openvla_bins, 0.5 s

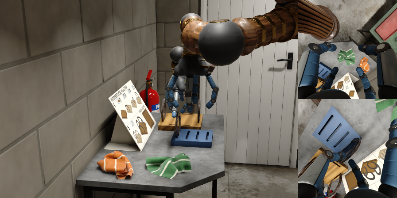R 151 56 1786, 2 97 26, -97 -4 22, 18, tips 0 -19 178, 146 0 157, 0 19 179, -146 0 158. L 159 16 1285, 4 97 23, -25 23 -94, 100, tips 0 60 179, 59 0 179, 0 -60 179, -59 0 179. Base. Camera 682, -3 -97 -26

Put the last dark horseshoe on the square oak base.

128 137 130 128 128 128 23 128 128 128 128 128 128 128 128 128 128 128 128 128 128 128 128 128 128 131 128 128 128 128 128 128 128 128 128 128 128 128 128 128 128
